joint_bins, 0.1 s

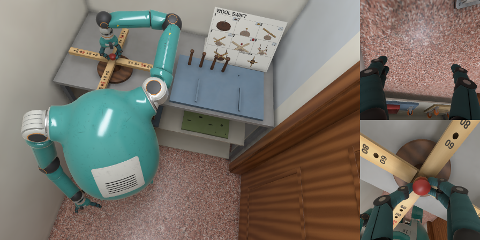R joints 129 63 -81 113 -73 87 -18, 453 -99 917, 1 2 -100, 11 -99 -2, 25, tips 0 -20 145, 12 23 146, -12 21 146. L joints 23 21 -126 38 -20 -17 -131, -166 299 233, -27 -2 -96, -18 -98 7, 126, tips 0 75 145, 12 -74 147, -12 -74 147. Torso joints 353. Base. Camera -404 -72 1873, 37 -24 -90, -33 -94 11

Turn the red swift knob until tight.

130 127 126 127 129 127 168 20 128 128 128 128 128 128 128 128 128 128 128 128 128 128 128 128 255 128 128 128 128 128 128 128 128 128 128 128 128 128
